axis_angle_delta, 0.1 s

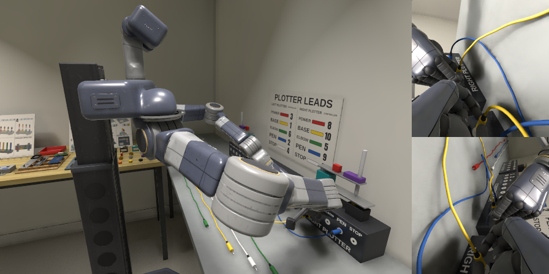R 549 -270 46, 60 5 -80, -3 100 4, 1, tips 18 35 107, 19 57 108, 7 45 63, -10 43 55, -22 42 51. L 548 -143 47, 63 7 -78, 4 99 12, 1, tips 18 -35 106, 19 -57 109, 7 -45 63, -11 -43 55, -22 -42 50. Base. Camera 39 -736 486, 29 92 -27, 95 -30 -1

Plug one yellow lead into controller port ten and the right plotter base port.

right position: 0.5 -0.1 0.0; rotation: -0.19 -0.65 -0.73 0.1; gripper: 0.0; thumb: 0.2 2.0 -1.2; index: 0.3 -1.8 -1.3; middle: 0.0 0.0 0.0; ring: 0.0 0.0 0.0; little: 0.1 0.0 0.0
left position: 0.5 0.0 -0.1; gripper: 0.0; thumb: 0.2 -2.1 -1.3; index: 0.4 2.0 -1.4; middle: 0.0 0.0 0.0; ring: 0.1 0.0 0.0; little: 0.0 0.0 0.0
base: 0.0 0.0 0.0
